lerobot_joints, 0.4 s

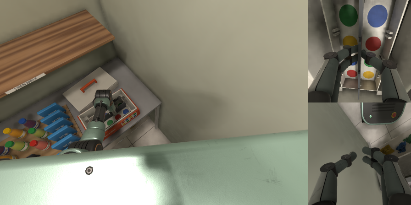R joints -43 0 109 0 -57 -90, 184 -238 853, 15 0 -99, -1 100 0, 12, tips 0 -15 146, 12 14 147, -12 14 147. L joints 14 -2 61 -6 -72 34, 486 240 846, 5 7 -100, -85 -53 -8, 0, tips 0 9 144, 12 -6 144, -12 -5 145. Torso joints 945. Base. Camera 114 -6 1686, 44 -4 -90, -10 -100 0
{"right_j1.pos": -43.3, "right_j2.pos": 0.2, "right_j3.pos": 109.4, "right_j4.pos": 0.4, "right_j5.pos": -57.5, "right_j6.pos": -90.3, "right_grip.pos": 9, "right_thumb_x.pos": 0.0, "right_thumb_y.pos": -15.0, "right_thumb_z.pos": 145.6, "right_index_x.pos": 11.5, "right_index_y.pos": 13.7, "right_index_z.pos": 146.7, "right_middle_x.pos": -11.5, "right_middle_y.pos": 13.7, "right_middle_z.pos": 146.7, "left_j1.pos": 14.0, "left_j2.pos": -1.7, "left_j3.pos": 60.9, "left_j4.pos": -6.2, "left_j5.pos": -72.3, "left_j6.pos": 34.1, "left_grip.pos": 0, "left_thumb_x.pos": 0.0, "left_thumb_y.pos": 9.0, "left_thumb_z.pos": 143.9, "left_index_x.pos": 11.5, "left_index_y.pos": -6.0, "left_index_z.pos": 144.2, "left_middle_x.pos": -11.5, "left_middle_y.pos": -5.1, "left_middle_z.pos": 145.3, "t1.pos": 945.0, "forward.pos": 0.0, "left.pos": 0.0, "turn_left.pos": 0.0}

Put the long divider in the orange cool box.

{"right_j1.pos": -43.3, "right_j2.pos": 0.2, "right_j3.pos": 109.4, "right_j4.pos": 0.4, "right_j5.pos": -57.5, "right_j6.pos": -90.3, "right_grip.pos": 9, "right_thumb_x.pos": 0.0, "right_thumb_y.pos": -14.7, "right_thumb_z.pos": 145.8, "right_index_x.pos": 11.5, "right_index_y.pos": 14.1, "right_index_z.pos": 147.0, "right_middle_x.pos": -11.5, "right_middle_y.pos": 14.1, "right_middle_z.pos": 147.0, "left_j1.pos": 14.4, "left_j2.pos": -1.7, "left_j3.pos": 59.5, "left_j4.pos": -6.2, "left_j5.pos": -71.2, "left_j6.pos": 34.2, "left_grip.pos": 0, "left_thumb_x.pos": 0.0, "left_thumb_y.pos": 1.0, "left_thumb_z.pos": 140.8, "left_index_x.pos": 11.5, "left_index_y.pos": 1.0, "left_index_z.pos": 141.2, "left_middle_x.pos": -11.5, "left_middle_y.pos": 3.9, "left_middle_z.pos": 141.3, "t1.pos": 944.9, "forward.pos": 0.0, "left.pos": 0.0, "turn_left.pos": 0.0}
